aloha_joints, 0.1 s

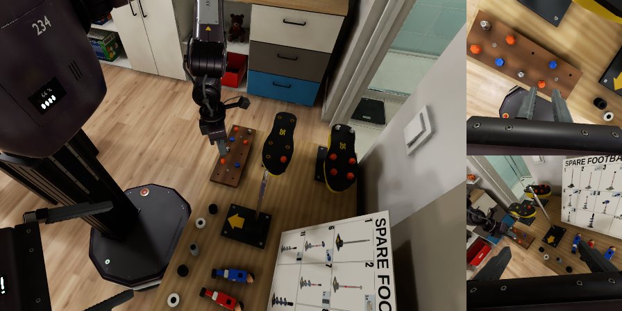R joints -38 56 67 144 -71 21 -79, 371 -241 334, 53 64 -56, 56 -76 -33, 110. L joints 99 43 -118 121 -64 -14 7, 405 147 93, 16 -4 -99, 37 -92 9, 24. Torso joints 736. Base. Camera 551 -282 669, -15 57 -81, 97 25 0
[1.719, 0.749, -2.054, 2.115, -1.110, -0.245, 0.126, 0.22, -0.660, 0.982, 1.171, 2.514, -1.233, 0.374, -1.386, 1.00, 0.736, 0.000, 0.000, 0.000]

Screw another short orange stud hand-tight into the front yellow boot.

[1.628, 0.685, -2.031, 1.981, -1.134, -0.176, 0.486, 0.22, -0.660, 0.979, 1.174, 2.516, -1.235, 0.377, -1.386, 1.00, 0.736, 0.000, 0.000, 0.000]
